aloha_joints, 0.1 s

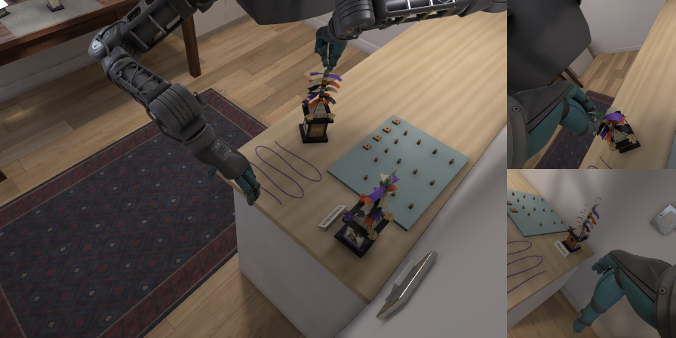R joints -24 56 23 122 76 -68 -26, 412 -385 1015, 1 0 -100, 78 63 0, 96, tips 15 -12 123, 21 106 124, 4 106 125, -13 107 122. L joints 89 14 -93 118 125 -90 -92, 212 -3 1102, 1 3 -100, 96 -27 0, 6, tips 14 -36 125, 24 -58 126, 7 -56 125, -10 -41 64. Torso joints 447. Base. Camera 815 -533 1612, -55 28 -79, 43 90 1
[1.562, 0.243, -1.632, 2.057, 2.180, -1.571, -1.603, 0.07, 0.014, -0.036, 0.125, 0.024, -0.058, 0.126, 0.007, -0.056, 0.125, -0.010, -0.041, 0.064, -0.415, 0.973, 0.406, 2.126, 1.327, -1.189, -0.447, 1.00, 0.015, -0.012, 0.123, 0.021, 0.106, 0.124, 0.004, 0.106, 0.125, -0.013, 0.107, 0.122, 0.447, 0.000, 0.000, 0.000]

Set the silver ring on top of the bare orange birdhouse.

[1.552, 0.198, -1.633, 2.107, 2.159, -1.561, -1.591, 0.00, 0.015, -0.039, 0.124, 0.023, -0.055, 0.125, 0.006, -0.055, 0.125, -0.010, -0.040, 0.065, -0.415, 0.974, 0.407, 2.127, 1.328, -1.189, -0.446, 1.00, 0.015, -0.012, 0.123, 0.021, 0.106, 0.124, 0.004, 0.106, 0.125, -0.013, 0.107, 0.122, 0.447, 0.000, 0.000, 0.000]
